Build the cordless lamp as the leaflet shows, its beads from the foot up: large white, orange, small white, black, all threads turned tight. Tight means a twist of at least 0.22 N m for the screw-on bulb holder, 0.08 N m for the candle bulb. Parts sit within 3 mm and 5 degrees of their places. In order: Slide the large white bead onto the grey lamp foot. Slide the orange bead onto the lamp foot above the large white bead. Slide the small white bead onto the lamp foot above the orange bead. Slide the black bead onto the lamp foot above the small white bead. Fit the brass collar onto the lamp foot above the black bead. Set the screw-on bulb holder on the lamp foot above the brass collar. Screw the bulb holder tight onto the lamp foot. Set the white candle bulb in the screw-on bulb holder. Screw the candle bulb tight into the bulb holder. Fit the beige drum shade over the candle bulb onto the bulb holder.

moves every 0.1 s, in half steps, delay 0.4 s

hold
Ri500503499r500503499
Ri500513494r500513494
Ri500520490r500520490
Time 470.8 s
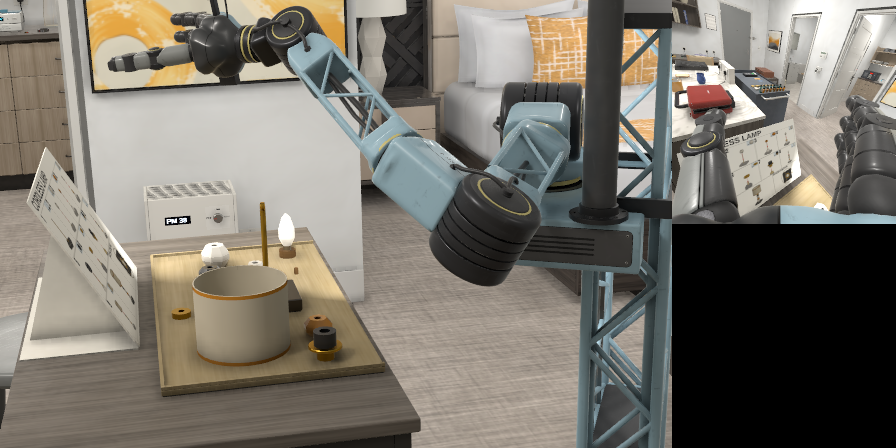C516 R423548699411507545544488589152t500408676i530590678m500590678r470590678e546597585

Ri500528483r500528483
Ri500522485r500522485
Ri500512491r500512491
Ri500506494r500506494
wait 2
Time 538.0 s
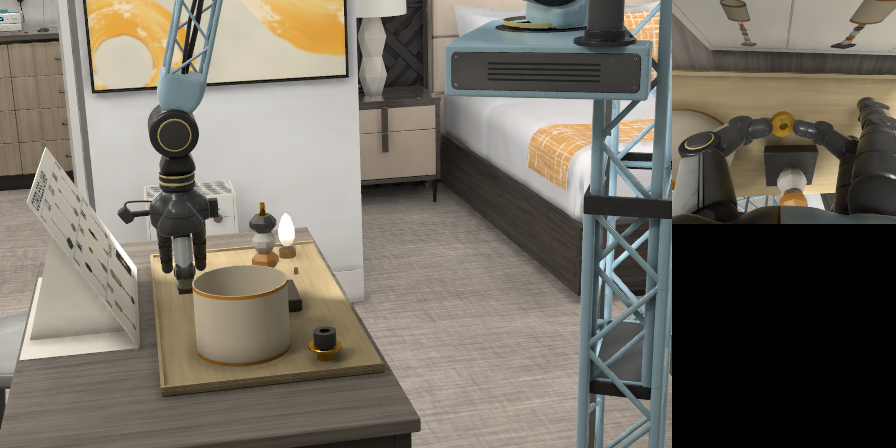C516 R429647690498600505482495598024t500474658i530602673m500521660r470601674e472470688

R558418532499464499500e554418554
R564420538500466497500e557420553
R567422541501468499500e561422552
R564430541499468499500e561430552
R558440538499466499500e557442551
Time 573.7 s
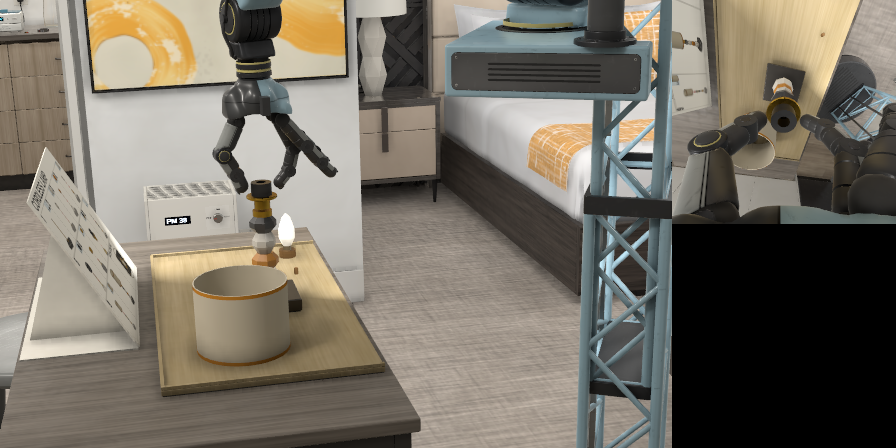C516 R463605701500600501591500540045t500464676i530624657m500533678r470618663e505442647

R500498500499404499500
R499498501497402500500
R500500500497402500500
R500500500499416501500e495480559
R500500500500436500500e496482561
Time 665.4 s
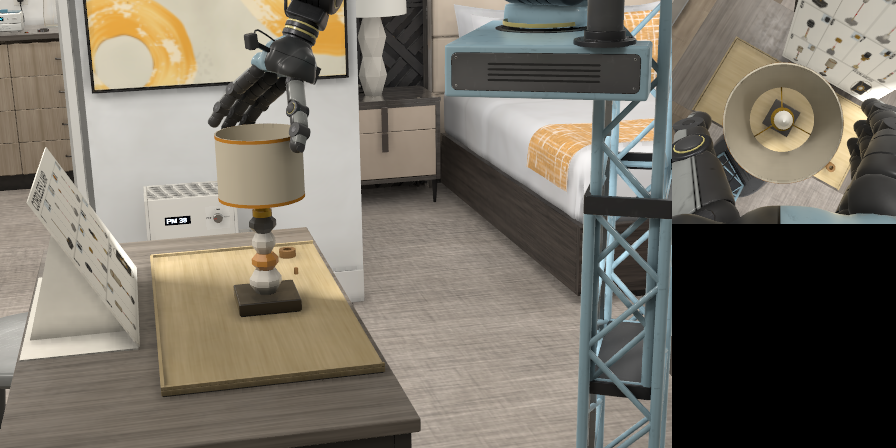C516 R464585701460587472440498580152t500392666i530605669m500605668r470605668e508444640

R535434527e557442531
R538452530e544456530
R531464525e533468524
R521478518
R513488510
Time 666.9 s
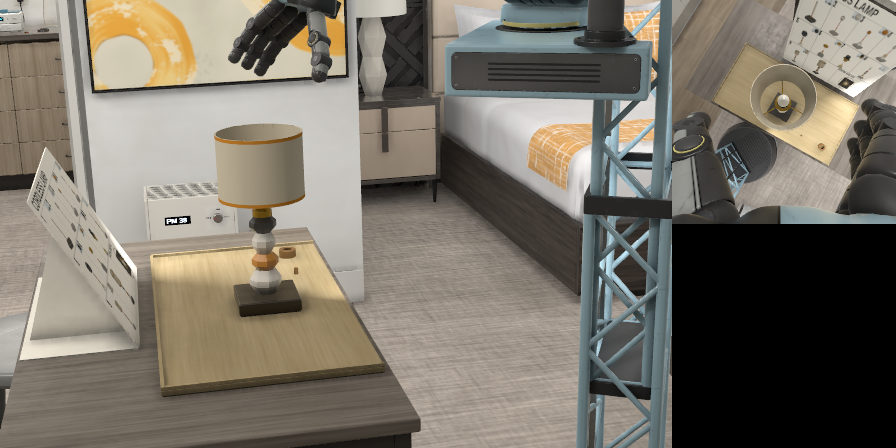C516 R474559709460587471440499580152t500392666i530605669m500605668r470605668e532420650

hold
hold
hold
hold
hold
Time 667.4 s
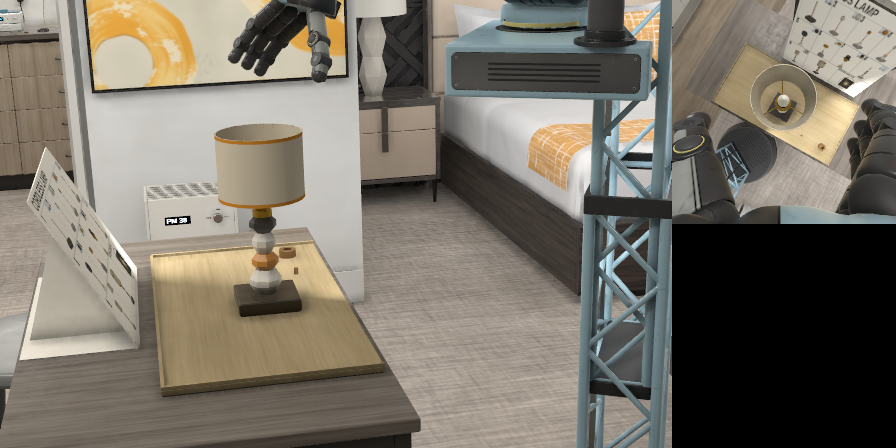C516 R474559709460587471440499580152t500392666i530605669m500605668r470605668e532420650

done
